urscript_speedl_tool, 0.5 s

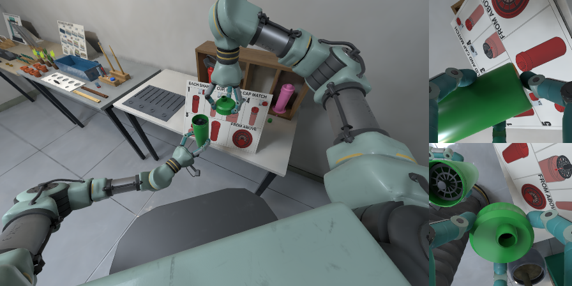R 39 320 420, 2 100 1, 98 -2 21, 64, tips 0 -39 146, 36 21 146, -35 20 146. L -55 498 398, 64 0 77, 2 100 -2, 58, tips 0 33 146, 33 -20 146, -33 -21 146. Base. Head -15 52. Camera 1439, 0 79 61, 100 0 0

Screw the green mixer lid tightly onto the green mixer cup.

speedl(in_tool([0.017, -0.134, 0.006, 0.02, -0.01, -0.46]), a=5) # right
rq_move(165) # right
set_thumb([0.000, 0.000, 0.000]) # right
set_index([0.000, 0.000, 0.000]) # right
set_middle([0.000, 0.000, 0.000]) # right
speedl(in_tool([-0.001, 0.000, -0.001, 0.00, 0.00, 0.00]), a=5) # left
rq_move(178) # left
set_thumb([0.000, 0.000, 0.000]) # left
set_index([0.000, 0.000, 0.000]) # left
set_middle([0.000, 0.000, 0.000]) # left
set_base([0.000, 0.000, 0.000])
set_head([0.00, 0.00])
